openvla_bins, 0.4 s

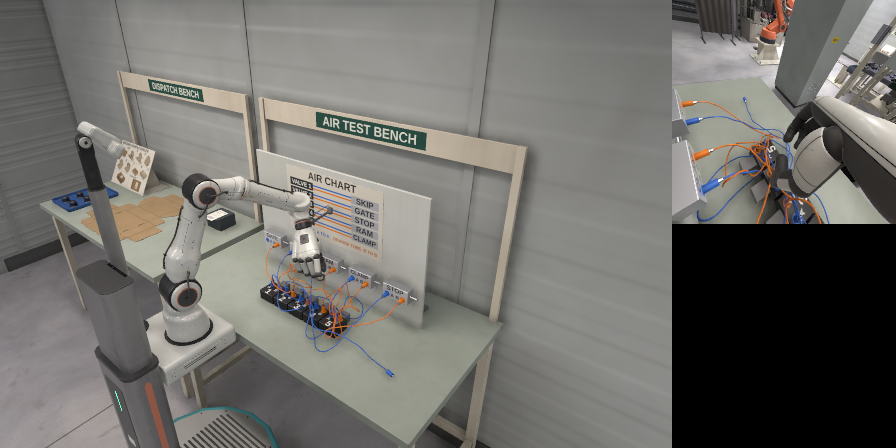R -48 199 1784, 33 85 41, -6 45 -89, 13, tips 24 42 154, 25 92 157, 9 62 105, -14 56 94, -30 55 85. Base. Camera 2063, -2 -89 -46

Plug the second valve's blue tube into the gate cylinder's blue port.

173 163 79 129 162 141 25 128 128 128 128 128 128 128 128 128 128 128 128 128 128 128 128 128 128
